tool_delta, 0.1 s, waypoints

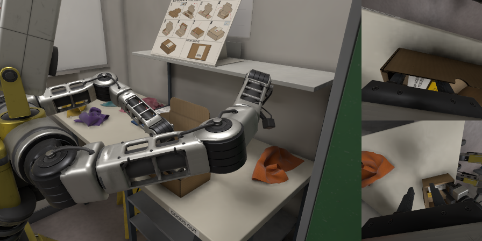R 163 372 700, -19 97 15, -73 -3 -69, 40. L -14 529 732, 20 96 19, -68 0 73, 62. Base. Camera 550, 0 39 92, 100 0 0

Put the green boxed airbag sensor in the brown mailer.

R499499500500501498500 L494500481500500501500 B500500500
